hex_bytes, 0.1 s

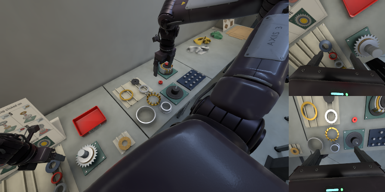R 108 392 501, 0 100 0, 75 0 66, 110. L -414 543 65, -1 100 0, 100 1 7, 86. Base. Camera 673, 0 79 61, 100 0 0

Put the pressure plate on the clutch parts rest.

80080080080080080000082C90478F7F5804800372800800800
